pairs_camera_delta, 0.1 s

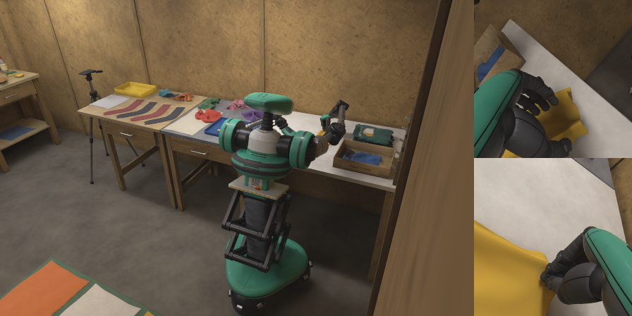R 594 -192 2349, 7 86 51, -70 -32 64, 0, tips 12 46 123, 21 48 125, 1 52 127, -12 47 121, -28 49 109. L 328 -57 2132, 12 83 55, -72 -31 63, 47, tips 15 -16 125, 21 -77 125, 4 -78 125, -13 -78 122, -27 -80 109. Base. Camera 1164, -5 -85 -53

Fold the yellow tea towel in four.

R: position x=+0 y=+0 z=+0 grip=+1 thumb thumb_x=+6 thumb_y=+26 thumb_z=-14 index index_x=-2 index_y=-17 index_z=-8 middle middle_x=+4 middle_y=-12 middle_z=-7 ring ring_x=+0 ring_y=+0 ring_z=+0 little little_x=+1 little_y=+0 little_z=+0 | L: position x=-8 y=-27 z=-12 rotation rx=-0.4 ry=-1.0 rz=-0.2 grip=+1 thumb thumb_x=+0 thumb_y=+0 thumb_z=+0 index index_x=+0 index_y=+0 index_z=+0 middle middle_x=+0 middle_y=+0 middle_z=+0 ring ring_x=+0 ring_y=+0 ring_z=+0 little little_x=+0 little_y=+0 little_z=+0 | base forward=+0 left=+0 turn_left=+0.0
